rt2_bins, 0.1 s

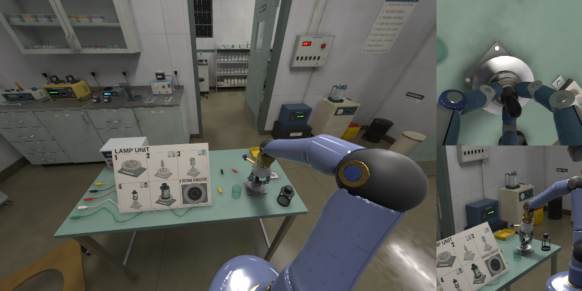R 517 -64 892, 24 -3 -97, 31 -94 10, 20, tips 0 -17 147, 15 9 147, -17 10 146. Camera 27 148 1466, 81 -2 -59, -3 -100 0

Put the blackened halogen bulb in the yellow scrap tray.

0 128 128 128 128 128 128 253 128 137 124 118 123 122 137 123 124
